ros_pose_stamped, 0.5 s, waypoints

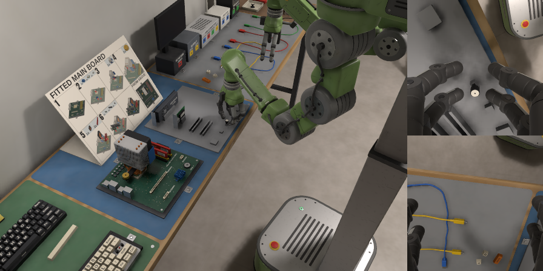R 479 -237 159, 0 0 -100, -34 94 0, 126, tips 18 -74 147, 18 74 147, -18 74 147, -18 -74 147. L 439 91 30, 0 -1 -100, -95 32 0, 28, tips 18 22 146, 18 -22 147, -18 -22 147, -18 22 147. Base. Camera -148 957 930, 46 -56 -69, -78 -63 -2
right_pose: {position: {x: 0.4787, y: -0.2370, z: 0.1594}, orientation: {x: 0.175, y: -0.985, z: 0.001, w: 0.001}}
right_gripper: {position: 0.1261}
right_thumb: {thumb_x: 0.0184, thumb_y: -0.0738, thumb_z: 0.1467}
right_index: {index_x: 0.0184, index_y: 0.0736, index_z: 0.1467}
right_middle: {middle_x: -0.0184, middle_y: 0.0736, middle_z: 0.1467}
right_ring: {ring_x: -0.0184, ring_y: -0.0736, ring_z: 0.1467}
left_pose: {position: {x: 0.4389, y: 0.0914, z: 0.0303}, orientation: {x: 0.582, y: -0.813, z: 0.002, w: 0.001}}
left_gripper: {position: 0.0278}
left_thumb: {thumb_x: 0.0185, thumb_y: 0.0219, thumb_z: 0.1461}
left_index: {index_x: 0.0184, index_y: -0.0219, index_z: 0.1465}
left_middle: {middle_x: -0.0184, middle_y: -0.0216, middle_z: 0.1465}
left_ring: {ring_x: -0.0184, ring_y: 0.0216, ring_z: 0.1465}
base: {forward: 0.0000, left: 0.0000, turn_left: 0.000}

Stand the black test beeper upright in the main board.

right_pose: {position: {x: 0.4787, y: -0.2370, z: 0.1594}, orientation: {x: 0.175, y: -0.985, z: 0.001, w: 0.002}}
left_pose: {position: {x: 0.4389, y: 0.0916, z: 0.0238}, orientation: {x: 0.583, y: -0.813, z: 0.003, w: 0.001}}
left_gripper: {position: 0.0206}
left_thumb: {thumb_x: 0.0185, thumb_y: 0.0179, thumb_z: 0.1461}
left_index: {index_x: 0.0184, index_y: -0.0169, index_z: 0.1465}
left_middle: {middle_x: -0.0184, middle_y: -0.0166, middle_z: 0.1465}
left_ring: {ring_x: -0.0184, ring_y: 0.0166, ring_z: 0.1465}
